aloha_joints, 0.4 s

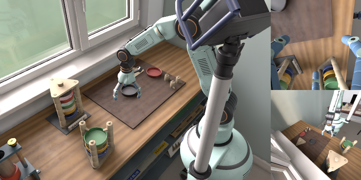R joints -13 20 109 -1 46 -128, 448 102 208, 1 1 -100, -77 63 0, 123, tips 0 -70 147, 60 35 147, -60 35 147. Torso joints 318. Base. Camera -195 761 1041, 50 -56 -66, -74 -67 2
[-0.222, 0.355, 1.907, -0.016, 0.799, -2.225, 0.87, 0.000, -0.070, 0.147, 0.060, 0.035, 0.147, -0.060, 0.035, 0.147, 0.318, 0.000, 0.000, 0.000]

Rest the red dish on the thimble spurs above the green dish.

[-0.019, 0.429, 1.852, -0.008, 0.776, -2.384, 0.87, 0.000, -0.070, 0.147, 0.060, 0.035, 0.147, -0.061, 0.035, 0.147, 0.318, 0.000, 0.000, 0.000]
